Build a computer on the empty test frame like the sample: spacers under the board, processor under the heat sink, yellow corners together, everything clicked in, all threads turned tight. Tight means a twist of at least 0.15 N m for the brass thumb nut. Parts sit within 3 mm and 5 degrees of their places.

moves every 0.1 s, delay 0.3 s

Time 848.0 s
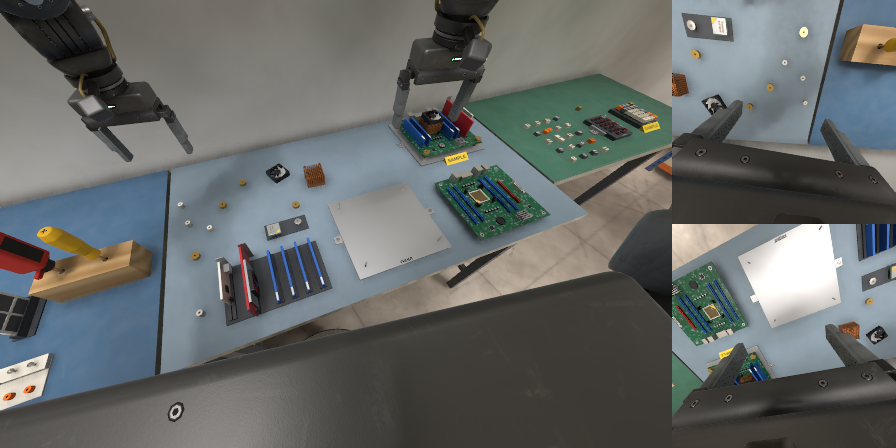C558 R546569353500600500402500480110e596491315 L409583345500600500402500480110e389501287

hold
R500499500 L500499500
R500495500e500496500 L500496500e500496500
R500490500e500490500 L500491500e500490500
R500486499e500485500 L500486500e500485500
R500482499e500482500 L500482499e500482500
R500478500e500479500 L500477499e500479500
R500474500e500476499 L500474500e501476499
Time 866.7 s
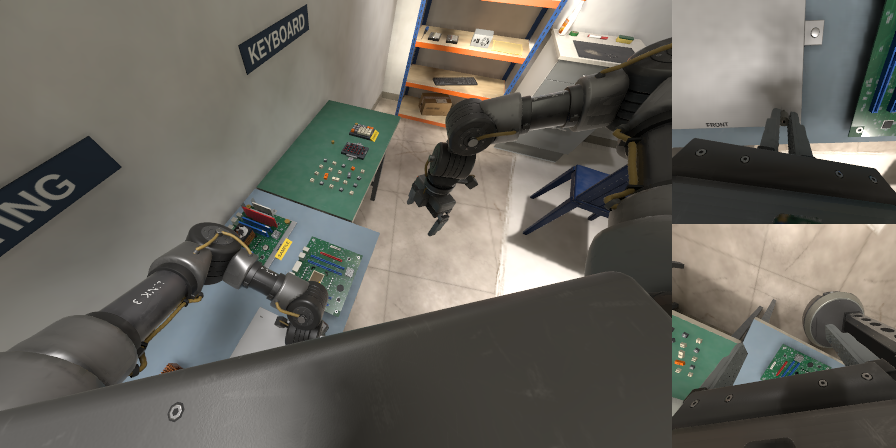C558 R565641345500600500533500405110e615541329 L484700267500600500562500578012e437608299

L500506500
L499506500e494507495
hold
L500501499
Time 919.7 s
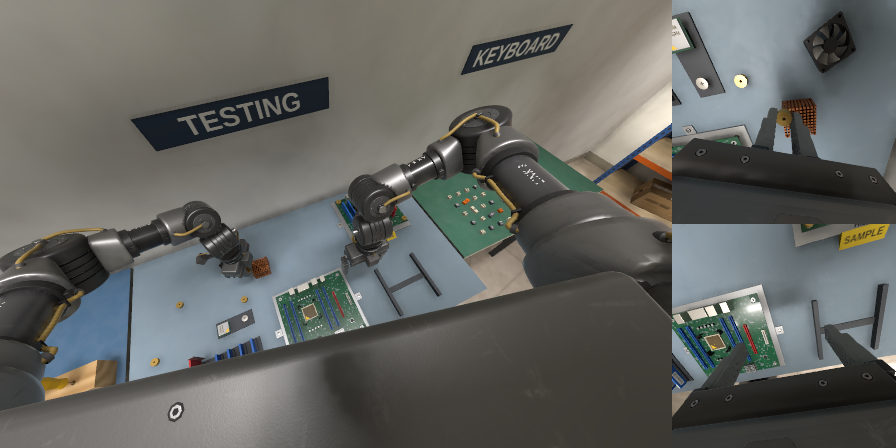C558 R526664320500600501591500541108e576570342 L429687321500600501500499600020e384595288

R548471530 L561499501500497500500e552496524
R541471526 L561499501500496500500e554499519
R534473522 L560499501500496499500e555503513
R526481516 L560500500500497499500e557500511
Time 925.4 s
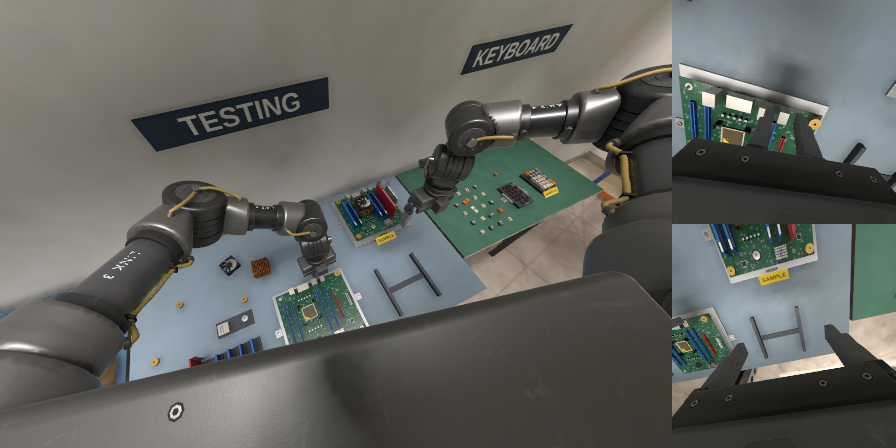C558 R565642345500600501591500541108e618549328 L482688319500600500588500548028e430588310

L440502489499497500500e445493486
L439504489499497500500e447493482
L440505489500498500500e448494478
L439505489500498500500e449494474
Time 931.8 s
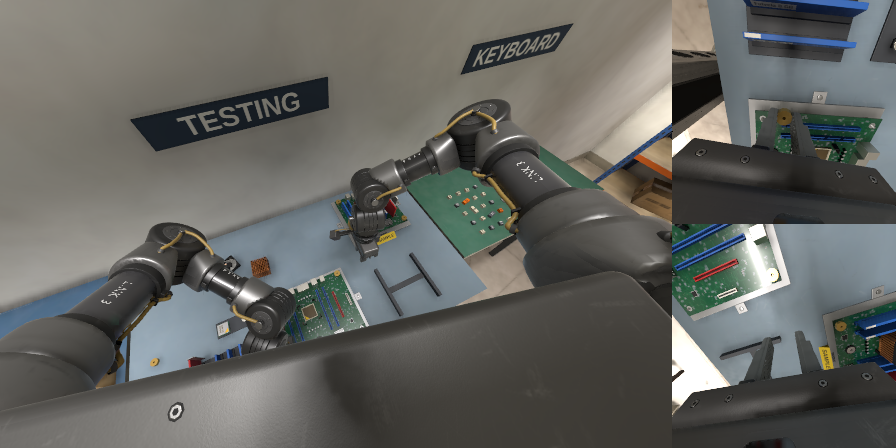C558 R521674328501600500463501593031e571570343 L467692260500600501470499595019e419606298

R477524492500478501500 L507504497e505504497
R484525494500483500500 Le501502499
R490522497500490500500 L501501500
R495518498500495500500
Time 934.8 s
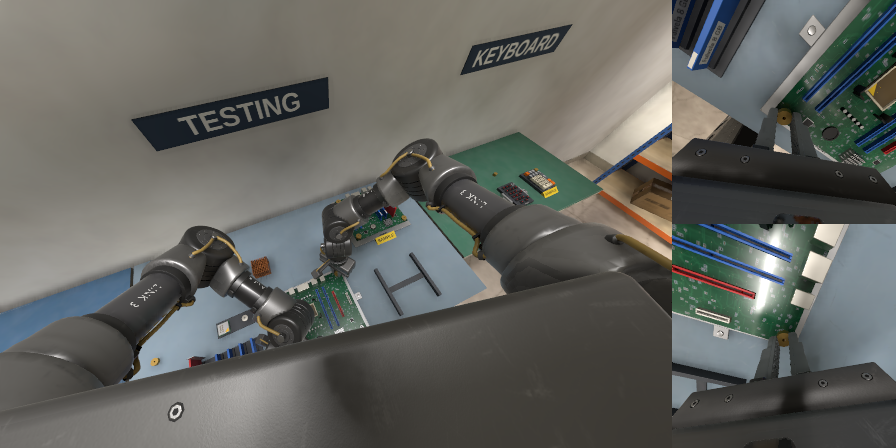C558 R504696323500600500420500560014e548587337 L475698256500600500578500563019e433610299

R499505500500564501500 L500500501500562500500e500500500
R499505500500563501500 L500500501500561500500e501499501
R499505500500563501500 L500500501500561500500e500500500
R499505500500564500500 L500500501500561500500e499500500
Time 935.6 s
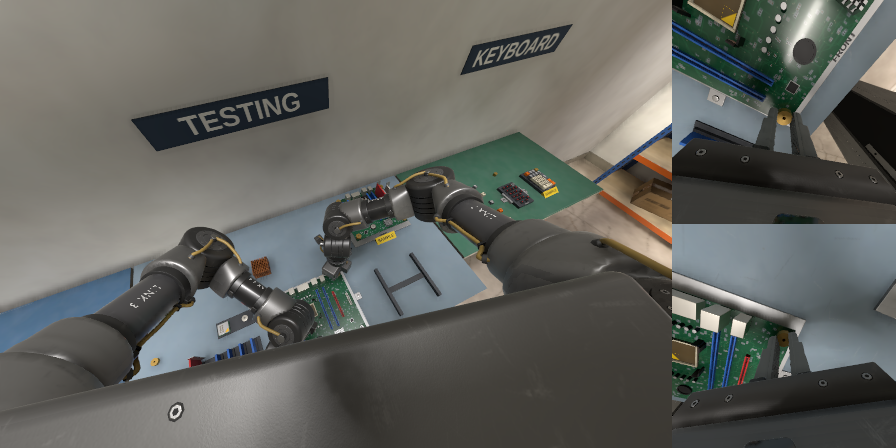C558 R504697323501600500563500578014e557600332 L474698256500600500558500419019e433610298

R499505500500563500500e502509494 L500500501500561500500e498502499
R499505500500563500500e500504497 L500500501500561500500e499500500
R499505500500563500500e501504498 L501500501500561500500e499501500
R499505500500563501500e501503498 L500500501499562500500e501500501
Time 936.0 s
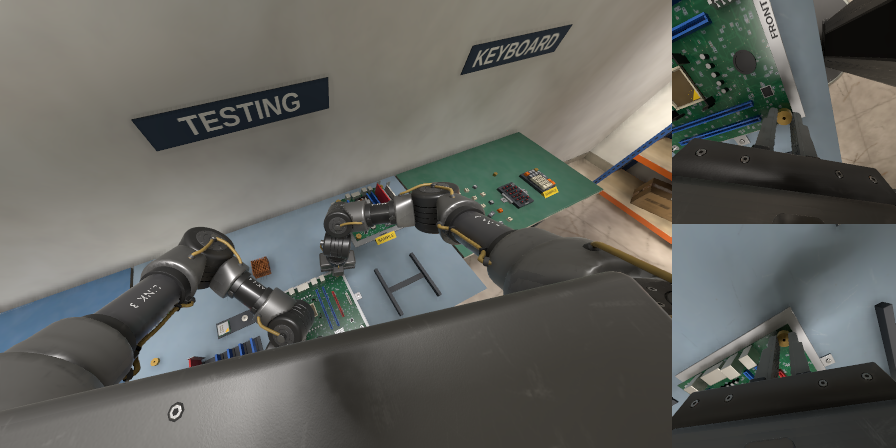C558 R504697323500600500600500500014e560606328 L474698256500600500475500403019e433609299

R499505500500564501500e501503498 L500500501500562500500
R499505500499563501500e502503497 L500500501500557500500
R499505499499563501500e501502498 L500500500500537500500
R499505499500555500513e501504498 L500500500500511500510
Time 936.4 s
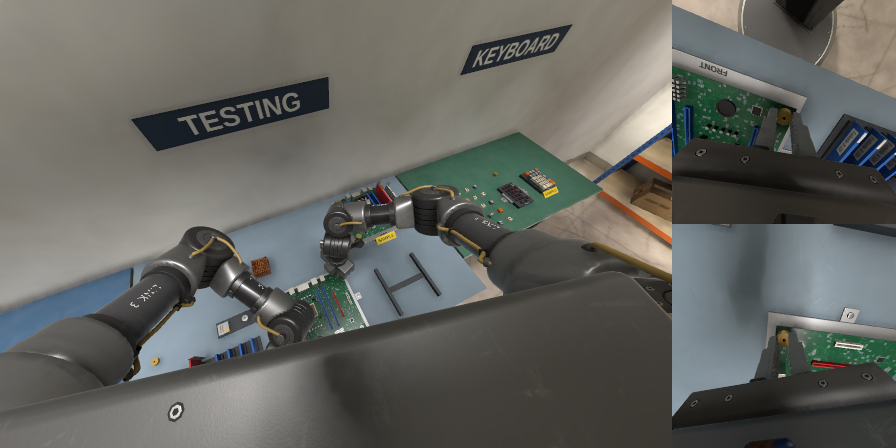C558 R504696323500600500554500416014e560607327 L474698256500600500405500467019e433609299

R499505499500515500500e499500500 L500500500500478500508
R499505499500469500500e497494504 L500500500500453500500
R499505499500444501500e495488508 L500500500500440500500
R500505503500439500500 L499501501500438500500
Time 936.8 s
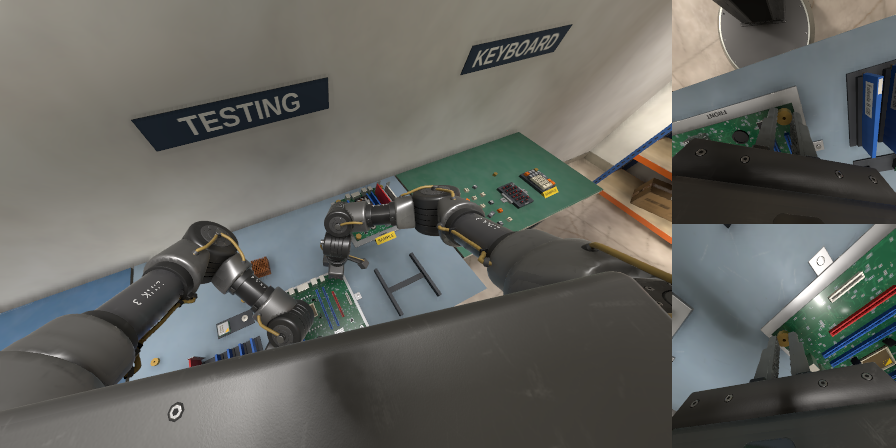C558 R504697323500600500483500401014e560607327 L474698256500600500400500509019e435607300

R500505503499438500500 L499500502500438500500
R499504502499438500500 L499500502499438500500
R500500500500438500500 L500500500500438500500e495504496
R500499498501437500500 L500500498500438500500e499501498
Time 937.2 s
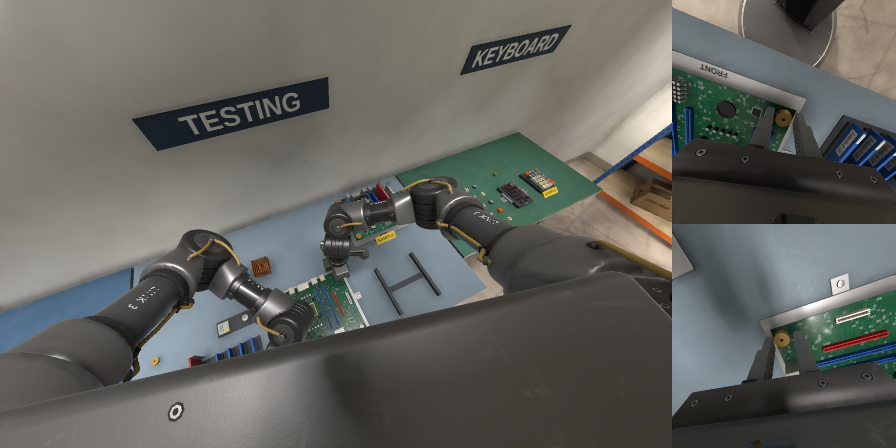C558 R504697323500600500541500409027e558602331 L474698256500600501421500438027e431611298

R501499498500438500500 L501500499501439500500e501500500
R501500500500439500500 L500500500500438500500e501499500
R500500501500439500500e486480507 L500500501500438500500
R500500501500438500500 L500500501500438500500e501499501
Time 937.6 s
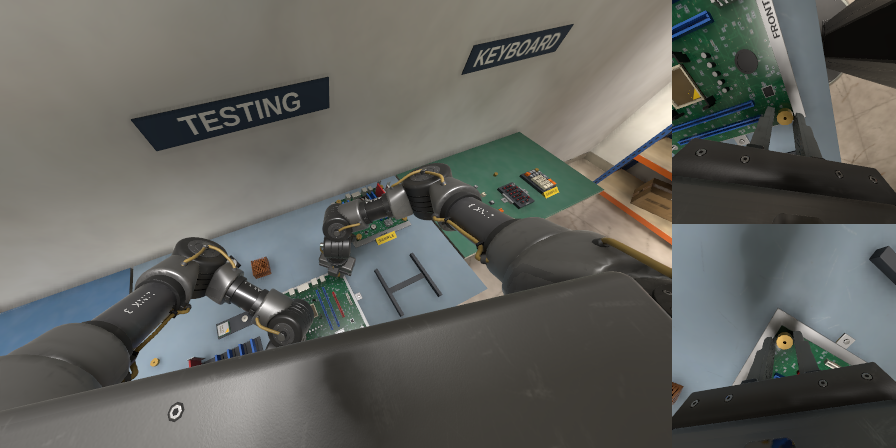C558 R504698322500600500597500475027e554596333 L475698256500600500498500400027e429614294

R500499500500439500500e492490503 L500500500500439500500
R500499499499438500500e498497501 L500500500500438500500e503497503
R501500499499439500500e499499500 L500500499500438500500
R500501501500438500500e499499500 L500500500500438500500e503498502
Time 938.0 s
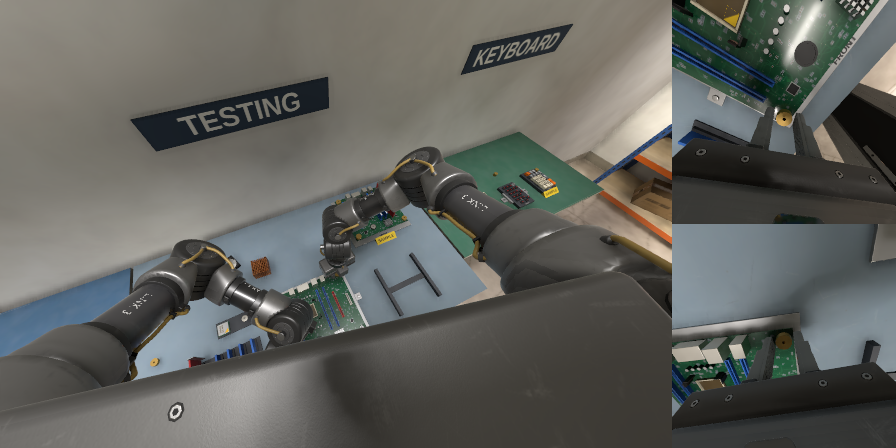C558 R504698322500600500581499558027e549589335 L475698256500600500576500435027e428614294

R500501501500438500500e501501500 L500501499500438500500e502500501
R500500500500438500500e502502500 L500500500500438500500e502500500
R500499500500439500500e500498500 L500500500500438500500e501500500
R500500499500438500500e499498500 L500500500500437500500
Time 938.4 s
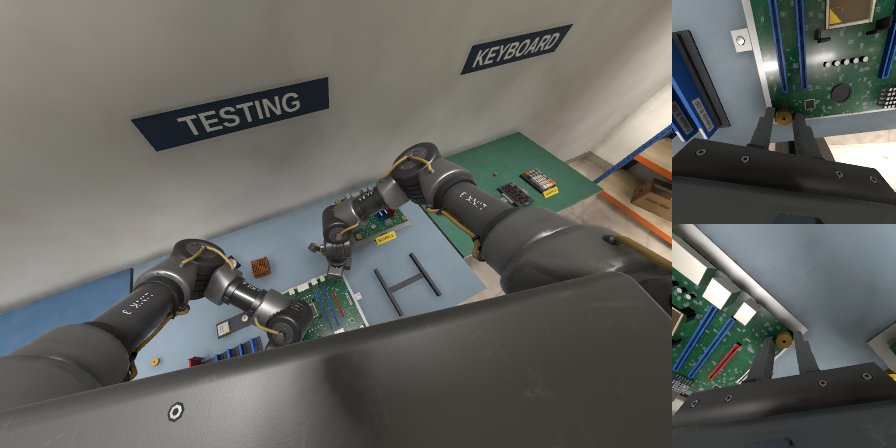C558 R504698322500600500507500600027e547588336 L474698256500600500599500517027e428614294

R500500499500438500500 L500500500500438500500e501500500
R500500500500442500500 L500500499499438500500e501500500
R499500501500463500500 L500500500500438500500e502499501
R500500500500485500500 L500500500500438500500e501499500
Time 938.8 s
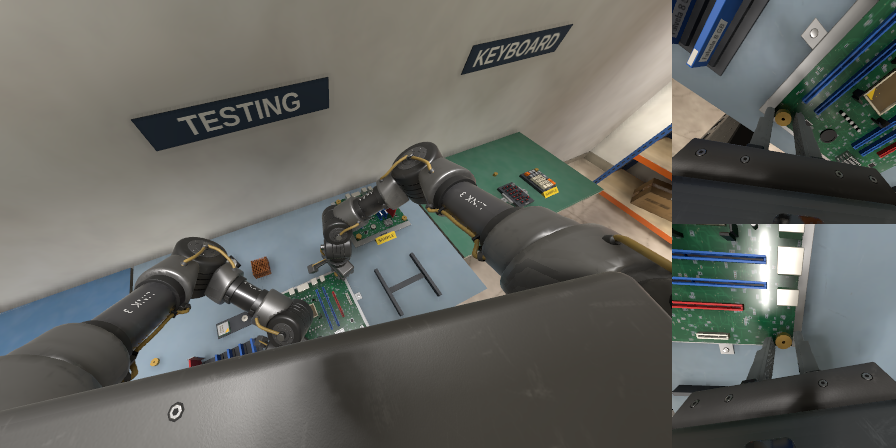C558 R504698322500600500428500569027e548587336 L474698256500600500550499587027e428614294

L500500500500438500500
R500500500500504500486 L500500500500446500487e495506495
R500500500500525500500 L500500500500487500500
R500500500500547500500 L500500500500532500500
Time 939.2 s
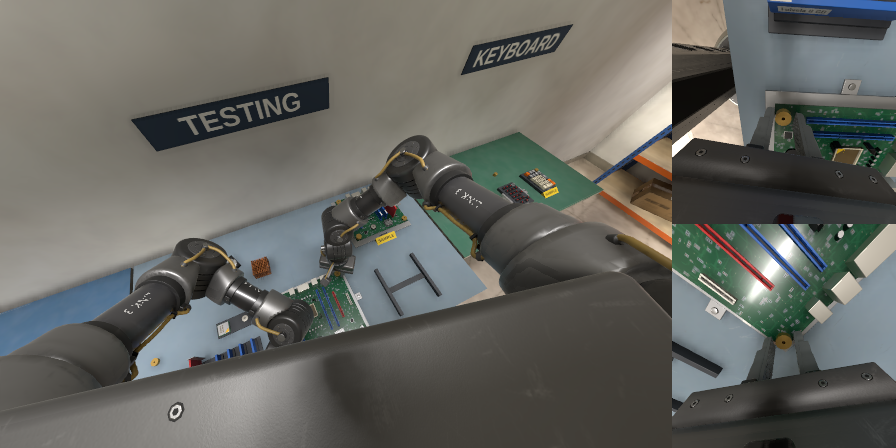C558 R504698322500600500402500520027e545584336 L475698256500600500465500594027e429614294

R500500500500559500500 L500500501500557500500
R500500500500561500500 L500500501500563500500e510488511
R500500500500562501500 L500500501500563500492
R500500500500562501500 L500500501500563500500
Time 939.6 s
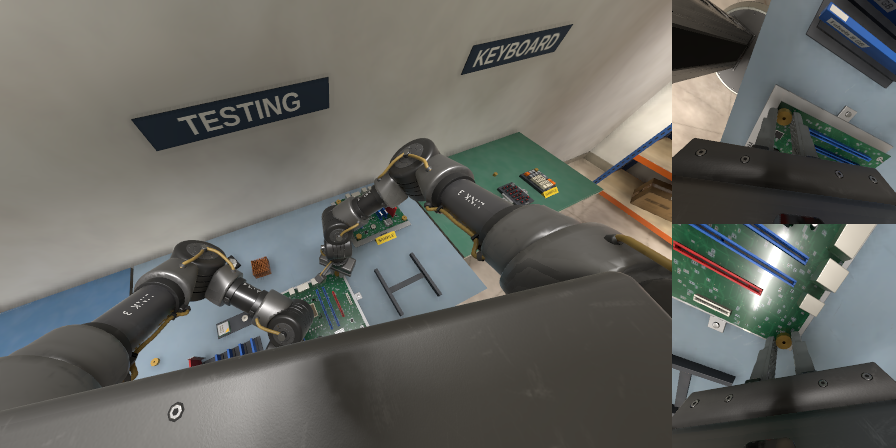C558 R504698322500600501420500560021e548588336 L475698256500600500453500588019e429614295

R500500500500562500490 L500500501500563500500e505495504
R500500500500561500500 L500500501501563500500
R500500500500562500500 L500500501501563500500e501500500
R500500500500561500500 L500500501501562500500e500500500
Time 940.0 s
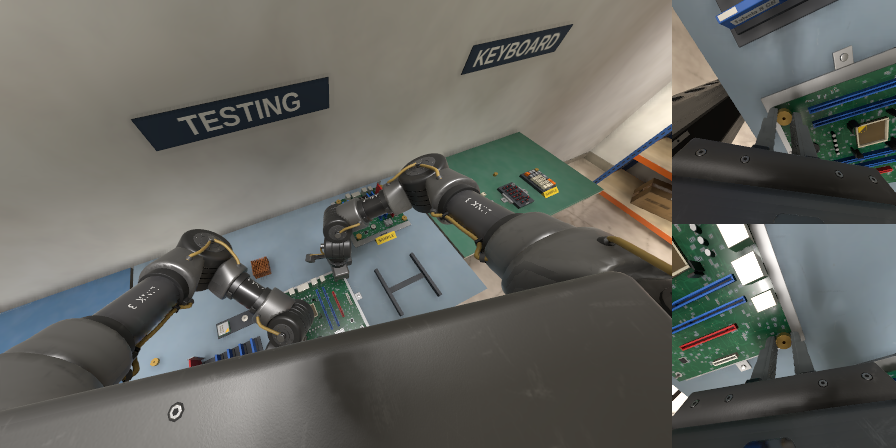C558 R504698322500600500484500599021e553594334 L475698256500600500528500596019e432610298

R499500500500561500500 L500500501501562500500e497502498
R499500500500562500500 L500500501500563500500e500500500
R499500500500562500500 L500500501500562500500e500500500
R499500500500561500500e505511493 L500500501500562500500e500500500
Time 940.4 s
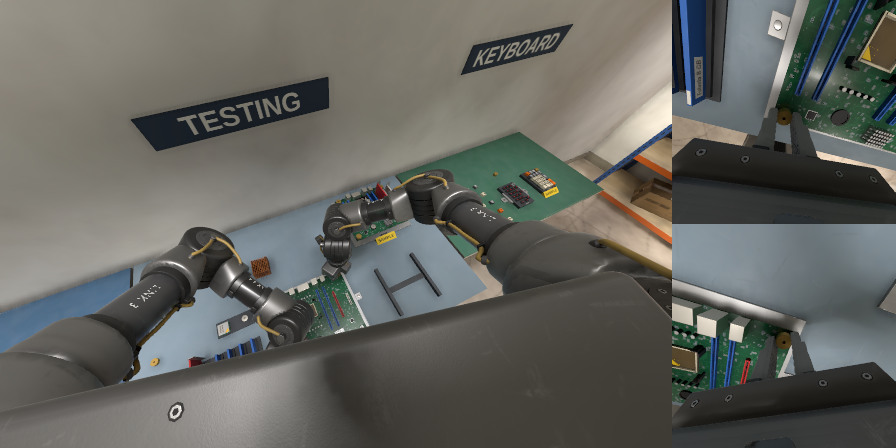C558 R504698322501600500566500576020e557601331 L475698255500600500592500539019e433610298

R499500499500561500500e503507495 L500500501500562500500
R499500499500561500500e501502499 L500500501500562499500e499500500
R499500499500561500500e500499501 L500500501500562499500e498500500
R499500500500562500500e501500500 L500500501500562499500e496503498
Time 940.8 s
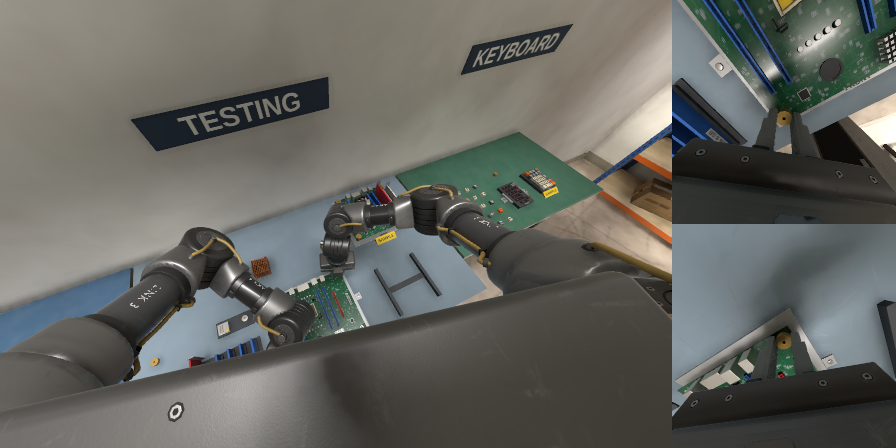C558 R504698322501600499600499497020e560607327 L474698256500600500588500453019e433610298

R499500500500562500500e501500500 L500500501500562500500
R499500500500558500500e501502498 L500500501500558500500e497502498
R499500500500537500500 L500500501500537500500
R499500500500515500500 L500500501500514500500
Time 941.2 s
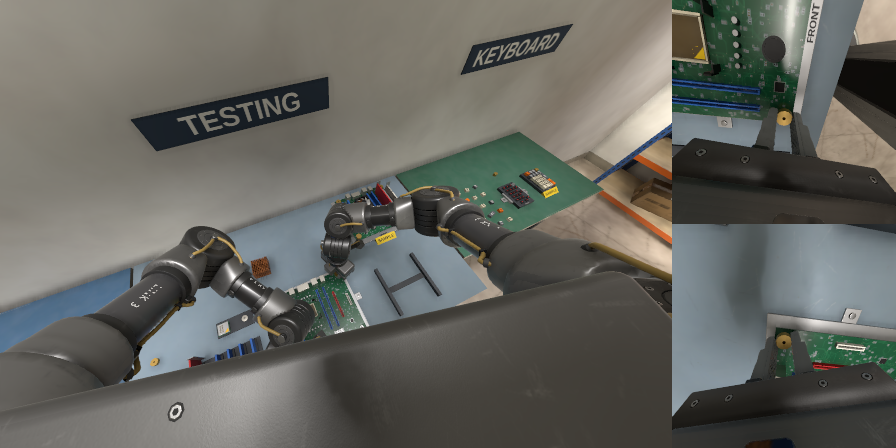C558 R504698322500600499562499421020e560607327 L474698256500600500520500402019e433610298

L500500501500503500500
hold
hold
R498500500500523500500e499498502 L501500501500523499500
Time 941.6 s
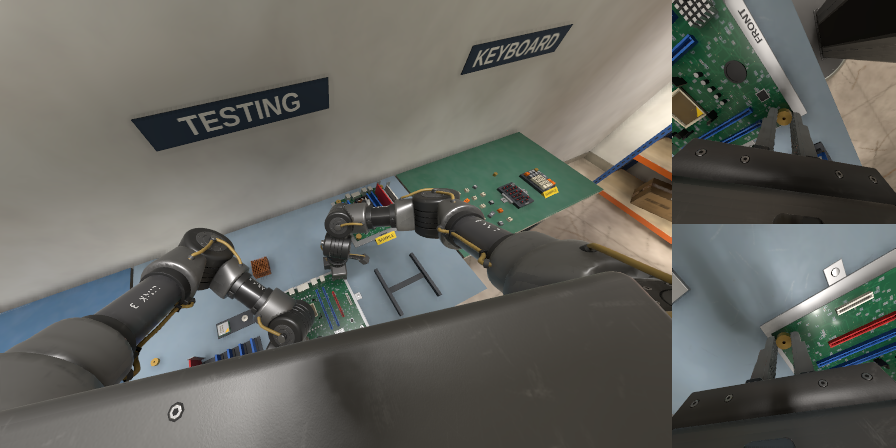C558 R504698322500600499511499401020e560608326 L474698256500600500465500406019e433610298

R498500500501547501500e499499501 L501500501500547499500e497501500
R498500500501559501500e500500500 L501500501500559499500
R498500500500562501500e499499500 L501500501500562499500e497501499
R498500500500562501500 L501500501500562500500e499500500
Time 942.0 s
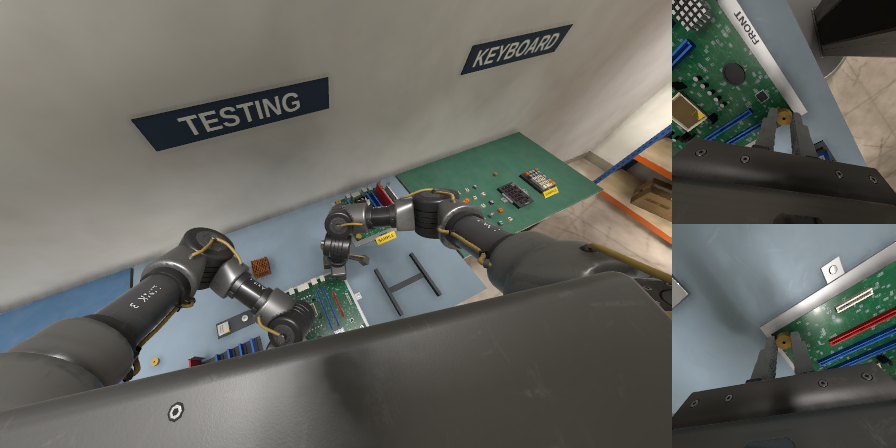C558 R504698322500600500499500400020e560608326 L474698256500600500454500411019e433609298

R498500500500554501510 L501500501500554500510
R498500500500512501507e499501499 L501500500500512500508
R498500500500468500500 L500500500500468500500
R499500500500444500500 L499500499500444500500
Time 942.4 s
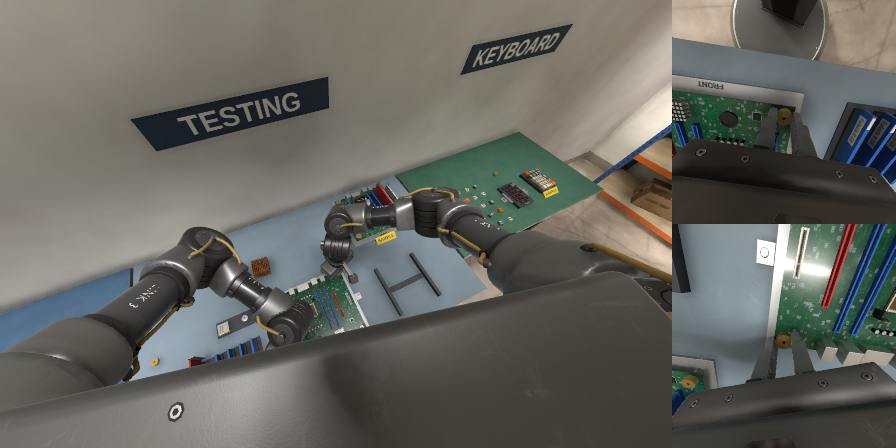C558 R504698322500600500424500435020e561608326 L474698256500600500403500477019e432610298

R499500499500438500500 L499500500500438500500
R500500499500438500500e494483511 L500500499500437500500
R501500500500439500500 L500500500500438500500e495505495
R501499501500439500500 L500500500501439500500e499502499
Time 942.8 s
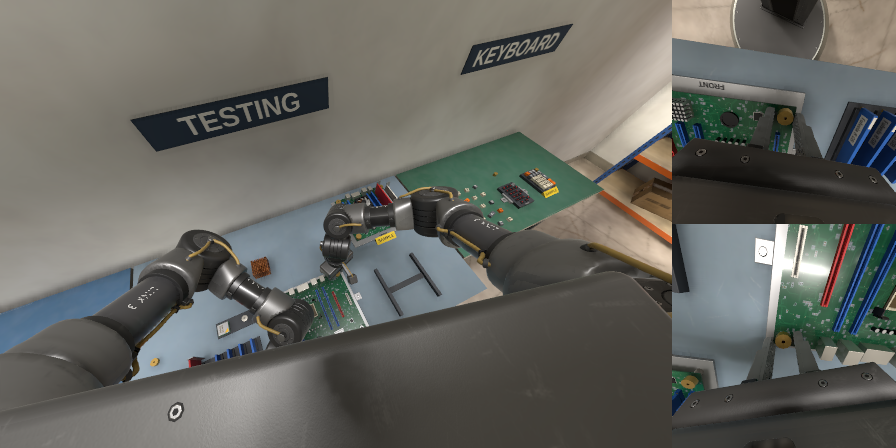C558 R503698322500600500439500421027e559607327 L474698256500600500410500457027e430611296

R500500500500438500500 L500500501501438500500e500501499
R500500500500439500500 L500500500500439500500e502500500
R500500499500438500500 L500500500500438500500e502499501
R500499500500438500500 L500499500500438500500e504498502
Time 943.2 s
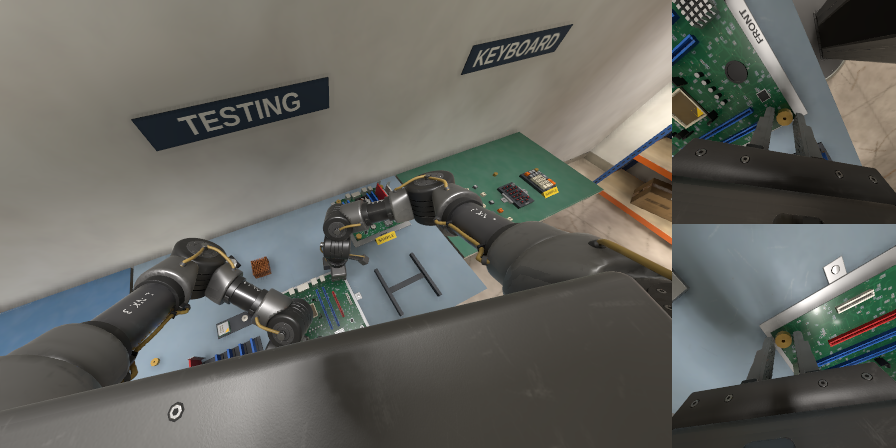C558 R503698322500600500523500403027e556600331 L474698256500600500477500403027e428614294

R500499500500438500500 L500500500500437500500e501501499
R500500500500439500500 L500500500500438500500e503498502
R500500500500439500500e490489503 L500500499500438500500
R500500500500439500500e495495501 L500499500500438500500e503498501
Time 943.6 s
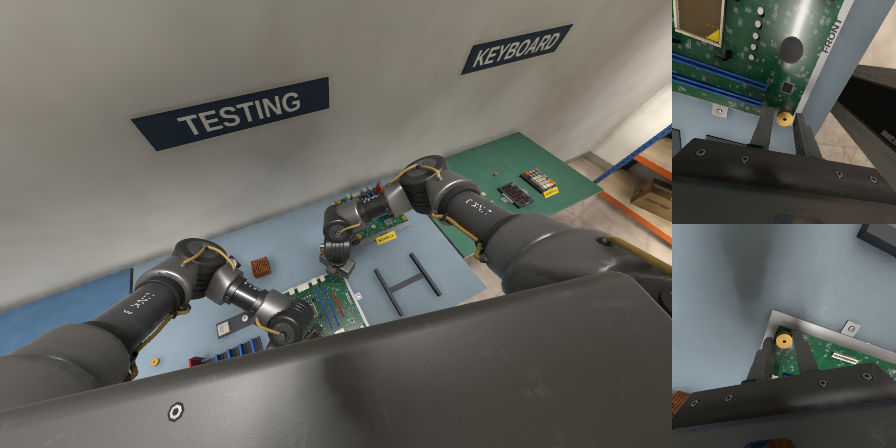C558 R503698322500600500589500455027e552593334 L475698256500600500560500420027e429614294

R500500500500439500500e499499500 L500500499500438500500e502500500
R500500500500439500500e499500500 L501500501500439500500e501498501
R501500500500438500500e500501499 L500500500500438500500e501500500
R500500500500438500500e500500500 L500500500500438501500e500501499
